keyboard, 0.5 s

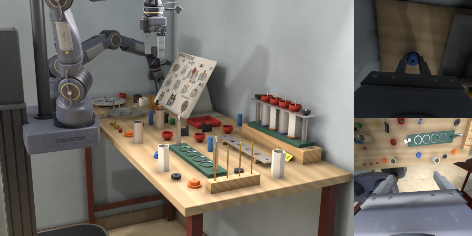R -78 182 1542, 0 100 0, 41 0 -91, 110. L -101 513 2491, 16 99 7, 42 0 -91, 30. Base. Camera 549, 0 26 97, 100 0 0

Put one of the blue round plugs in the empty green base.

L> a8 r82 s46 q5 x30
